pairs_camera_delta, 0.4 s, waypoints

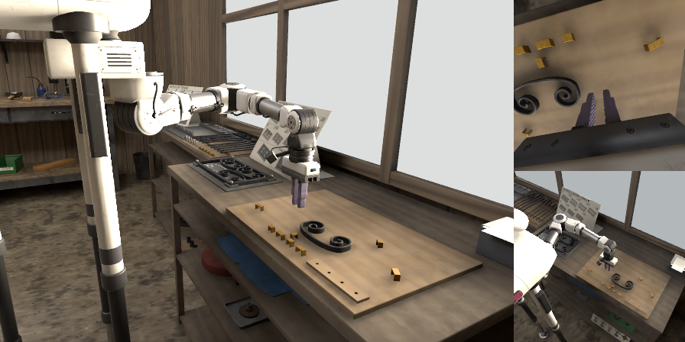R 116 85 1023, -1 96 28, -48 -25 84, 15. Base. Camera 434, 1 -96 -28

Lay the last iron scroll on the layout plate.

position x=+46 y=+24 z=-78 rotation rx=-0.1 ry=+0.1 rz=-0.2
